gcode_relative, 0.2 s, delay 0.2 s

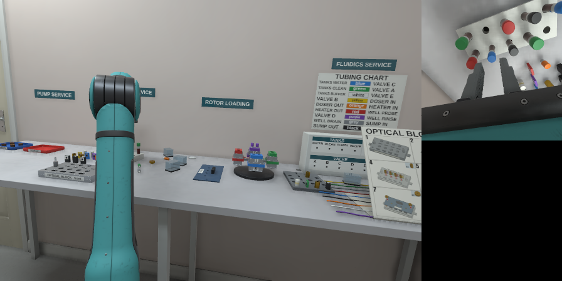R 813 147 124, 0 0 -100, -86 50 0, 26. Base. Camera -320 -126 312, 97 -15 -17, -14 -99 5

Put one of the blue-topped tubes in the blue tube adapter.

G91 G1 X0.1 Y-0.1 Z-11.4
